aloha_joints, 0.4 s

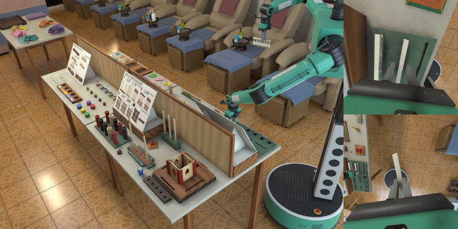R joints 124 73 -122 125 -83 84 -113, 451 -364 1318, 0 0 -100, -30 -95 0, 11. L joints 58 20 -104 68 68 -58 24, 572 112 876, -1 1 -100, -56 -83 0, 32. Torso joints 936. Base. Camera 333 1839 2166, 30 -76 -57, -94 -33 -7
[1.012, 0.341, -1.807, 1.183, 1.184, -1.017, 0.419, 0.29, 2.156, 1.272, -2.138, 2.182, -1.445, 1.471, -1.980, 0.10, 0.936, 0.000, 0.000, 0.000]

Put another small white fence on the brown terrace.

[1.009, 0.343, -1.803, 1.179, 1.189, -1.010, 0.409, 0.06, 2.156, 1.272, -2.138, 2.181, -1.445, 1.471, -1.980, 0.06, 0.936, 0.000, 0.000, 0.000]
